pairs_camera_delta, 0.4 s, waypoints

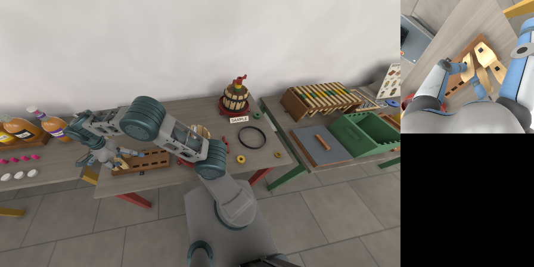R -419 137 680, 0 59 81, -18 -80 58, 10, tips 0 -14 157, 124 0 138, 0 15 158, -124 0 138. Base. Head -12 54. Camera 762, 0 -59 -81

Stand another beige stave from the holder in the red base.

position x=+2 y=-16 z=-23 rotation rx=+0.0 ry=+0.0 rz=-0.2 grip=-10 thumb thumb_x=+0 thumb_y=+13 thumb_z=-9 index index_x=-7 index_y=+0 index_z=+6 middle middle_x=+0 middle_y=-22 middle_z=-14 ring ring_x=+7 ring_y=+0 ring_z=+6 | base forward=+0 left=+0 turn_left=+0.0
